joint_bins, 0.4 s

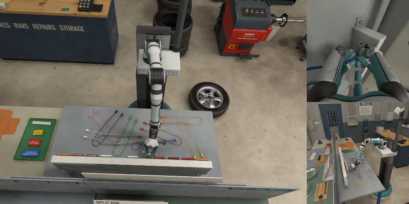R joints -5 70 98 18 -40 31, 723 13 903, 77 -13 -62, 40 -66 63, 5, tips 0 -16 144, 6 -6 139, 5 4 139, -5 8 141, -15 3 142. Torso joints 895. Base. Camera 1205 5 2393, -55 1 -84, -3 100 4

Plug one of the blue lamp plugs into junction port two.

128 125 130 129 129 127 66 128 99 141 159 118 145 147 155 146 109 155 147 94 119 147 128 128 128 128
